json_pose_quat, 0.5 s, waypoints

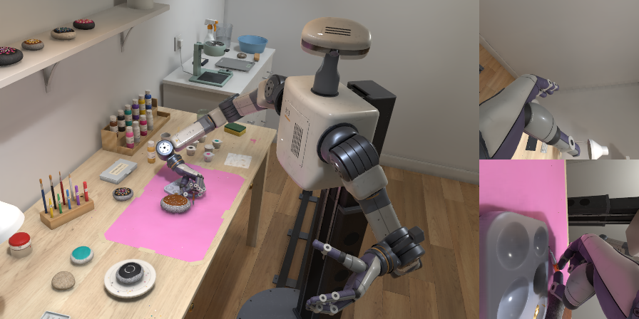R 340 -310 9, 12 70 -71, -96 26 9, 0, tips 18 35 106, 19 54 108, 7 44 67, -9 41 60, -21 40 55. L 313 503 402, 91 -37 17, -41 -81 42, 96, tips 15 12 123, 21 -106 124, 4 -106 125, -13 -107 122, -28 -104 102. Base. Camera 717 1039 1030, -32 -80 -51, -94 33 8
{"right": {"position": [0.340, -0.310, 0.009], "rotation": [0.277, -0.549, 0.742, 0.265], "gripper": 0.000, "thumb": [0.018, 0.035, 0.106], "index": [0.019, 0.054, 0.108], "middle": [0.007, 0.044, 0.067], "ring": [-0.009, 0.041, 0.060], "little": [-0.021, 0.040, 0.055]}, "left": {"position": [0.313, 0.503, 0.402], "rotation": [0.307, 0.643, 0.019, 0.702], "gripper": 0.096, "thumb": [0.015, 0.012, 0.123], "index": [0.021, -0.106, 0.124], "middle": [0.004, -0.106, 0.125], "ring": [-0.013, -0.107, 0.122], "little": [-0.028, -0.104, 0.102]}, "base": [0.000, 0.000, 0.000]}

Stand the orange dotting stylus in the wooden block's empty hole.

{"right": {"position": [0.340, -0.310, 0.030], "rotation": [0.278, -0.549, 0.742, 0.265], "thumb": [0.018, 0.038, 0.104], "index": [0.019, 0.051, 0.106], "ring": [-0.010, 0.041, 0.060], "little": [-0.021, 0.040, 0.054]}}
